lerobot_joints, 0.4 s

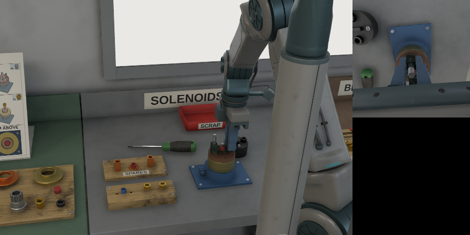R joints -39 23 -31 114 16 47 81, 490 100 100, 0 0 -100, -99 -14 0, 15. Torso joints 497. Base. Camera -546 326 730, 88 -7 -47, -6 -100 3
{"j1.pos": -38.6, "j2.pos": 22.5, "j3.pos": -30.8, "j4.pos": 114.4, "j5.pos": 15.5, "j6.pos": 47.1, "j7.pos": 81.1, "grip.pos": 14, "t1.pos": 496.9, "forward.pos": 0.0, "left.pos": 0.0, "turn_left.pos": 0.0}

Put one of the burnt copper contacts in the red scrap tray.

{"j1.pos": -39.2, "j2.pos": 21.2, "j3.pos": -31.4, "j4.pos": 113.7, "j5.pos": 14.4, "j6.pos": 49.0, "j7.pos": 82.0, "grip.pos": 0, "t1.pos": 496.9, "forward.pos": 0.1, "left.pos": 0.0, "turn_left.pos": 0.0}
